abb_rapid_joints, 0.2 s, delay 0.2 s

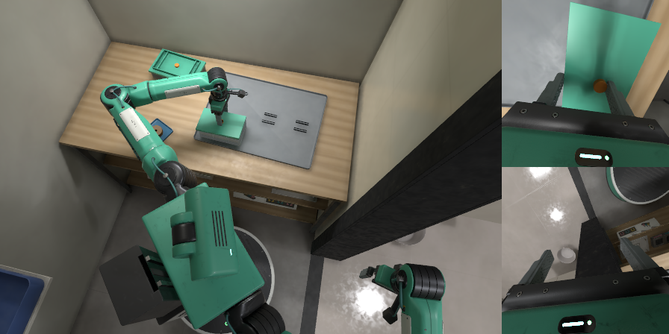R joints 139 66 -115 120 -64 99 -161, 434 -334 1092, 0 0 -100, -53 85 0, 110. L joints 104 99 -106 118 -84 91 -28, 367 518 884, -8 -14 -99, -73 -67 15, 68. Torso joints 550. Base. Camera 111 -166 2014, 19 34 -92, 85 -52 -1
T_ROB_R: MoveAbsJ [138.7,66.5,-115.0,120.4,-63.9,98.5,-160.6], vmax, fine, tool0;
T_ROB_R: g_MoveTo 110.0;
T_ROB_L: MoveAbsJ [104.0,99.4,-105.6,118.2,-84.0,91.2,-27.9], vmax, fine, tool0;
T_ROB_L: g_MoveTo 67.9;
Set_torso [550.3];
Set_base [0.0,0.0,0.0];

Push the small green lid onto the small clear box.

T_ROB_L: MoveAbsJ [103.1,99.1,-105.9,120.5,-86.1,89.8,-25.4], vmax, fine, tool0;
T_ROB_L: g_MoveTo 28.1;
Set_base [-0.1,0.0,0.0];
